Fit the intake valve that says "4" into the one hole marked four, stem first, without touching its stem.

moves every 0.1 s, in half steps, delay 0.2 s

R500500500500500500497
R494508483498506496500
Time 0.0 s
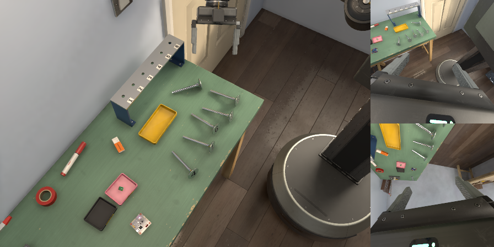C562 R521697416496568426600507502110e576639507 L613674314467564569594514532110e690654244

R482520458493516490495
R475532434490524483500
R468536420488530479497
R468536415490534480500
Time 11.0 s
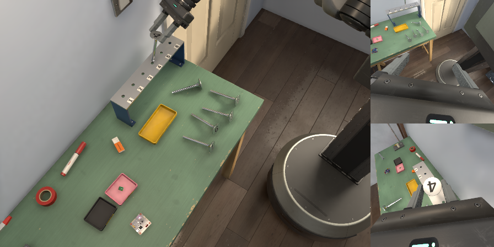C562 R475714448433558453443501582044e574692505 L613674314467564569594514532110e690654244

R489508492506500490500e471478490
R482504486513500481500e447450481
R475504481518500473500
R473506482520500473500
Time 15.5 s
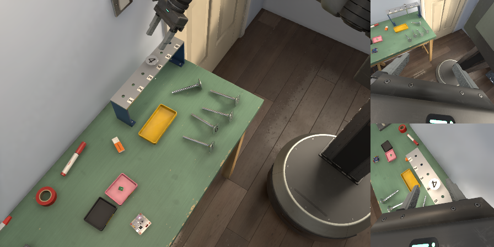C562 R474718447446576463444500583066e563676501 L613674314467564569594514532110e690654244

hold
hold
hold
hold
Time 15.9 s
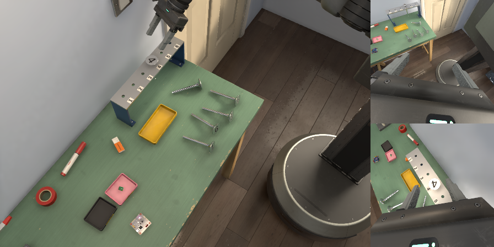C562 R474718447446576463444500583066e563676501 L613674314467564569594514532110e690654244

hold
hold
hold
hold
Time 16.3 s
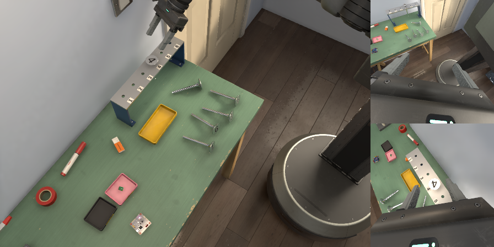C562 R474718447446576463444500583066e563676501 L613674314467564569594514532110e690654244

done
